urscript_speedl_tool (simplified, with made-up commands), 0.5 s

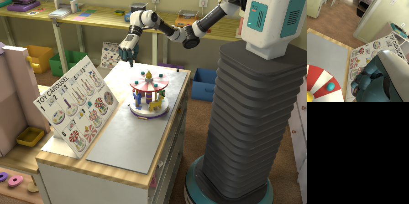R -103 594 1139, 0 98 -21, -48 -19 -86, 0, tips 21 44 80, 18 48 125, 6 43 74, -10 40 67, -22 38 60. Base. Camera 1652, 0 58 81, 100 0 0

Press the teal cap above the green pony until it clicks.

speedl(in_tool([0.011, -0.015, -0.011, -0.02, -0.01, 0.00]), a=5)
rq_move(255)
set_thumb([0.000, 0.000, 0.000])
set_index([0.000, 0.000, 0.000])
set_middle([0.000, 0.000, 0.000])
set_ring([0.000, 0.000, 0.000])
set_little([0.000, 0.000, 0.000])
set_base([-0.097, 0.001, -0.300])
